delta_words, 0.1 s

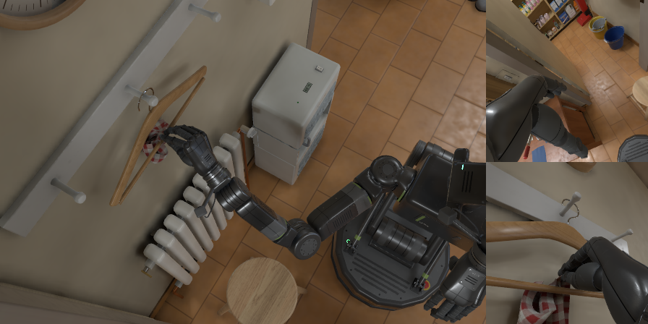R -243 1082 486, -84 13 53, 7 -94 35, 0, tips 12 47 124, 21 50 126, 3 50 127, -12 47 121, -28 49 109. L 377 1054 121, 5 100 8, 52 -9 85, 96, tips 15 12 123, 21 -106 124, 4 -106 125, -13 -107 122, -28 -104 102. Camera 2447, -4 93 36, 100 5 0

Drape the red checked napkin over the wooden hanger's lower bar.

R left 10 up 4 away 6 tipaway 1 tipright 2 open 1t507528486i498483492m502489494r500500500l500501500 L right 0
